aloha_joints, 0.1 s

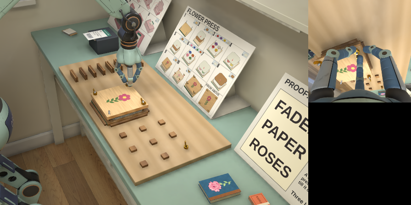R joints -2 37 96 0 40 45, 515 24 878, 0 0 -100, 73 -68 -1, 20, tips 0 -18 146, 16 9 146, -15 10 146. Torso joints 283. Base. Camera 161 -1090 1632, 31 75 -59, 93 -36 3
[-0.043, 0.647, 1.669, -0.001, 0.701, 0.793, 0.14, 0.000, -0.018, 0.146, 0.016, 0.009, 0.146, -0.015, 0.010, 0.146, 0.283, 0.000, 0.000, 0.000]

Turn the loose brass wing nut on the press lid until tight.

[-0.033, 0.647, 1.668, 0.006, 0.703, 1.280, 0.14, 0.000, -0.017, 0.146, 0.016, 0.009, 0.146, -0.017, 0.007, 0.146, 0.283, 0.000, 0.000, 0.000]
